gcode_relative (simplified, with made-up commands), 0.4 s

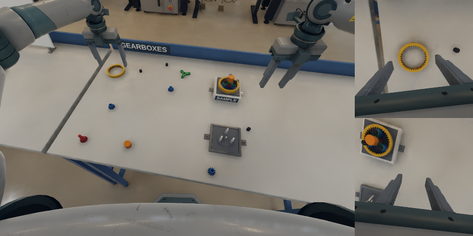R 556 -339 138, 0 0 -100, 0 -100 0, 60. L 759 330 53, 0 0 -100, 0 -100 0, 108. Base. Camera 126 1 566, 54 1 -84, 2 -100 0

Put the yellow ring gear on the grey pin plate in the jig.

T2 G91 G1 X0.1 Y0.4 Z-25.0
